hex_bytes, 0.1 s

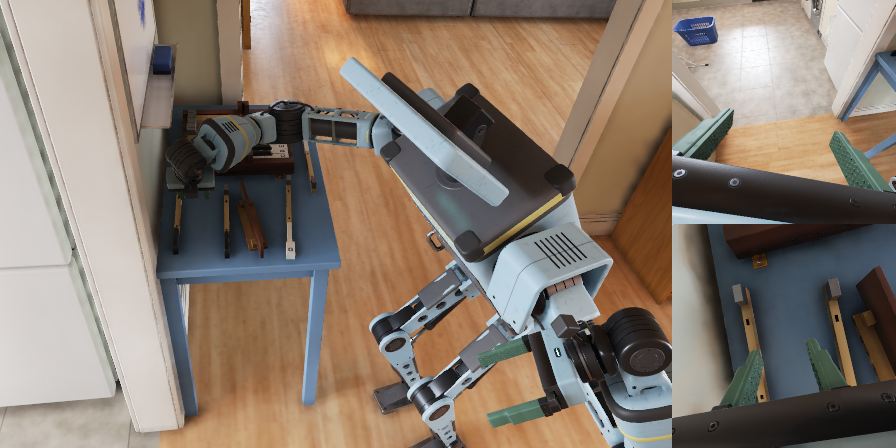R -287 1019 1163, -6 90 43, 99 -1 15, 50. L 290 743 461, -82 57 -3, 12 23 97, 110. Base. Camera 1095, 6 68 73, 100 -8 0

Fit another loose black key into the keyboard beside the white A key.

7F078981D8008008008B4800800800800800800000800800800
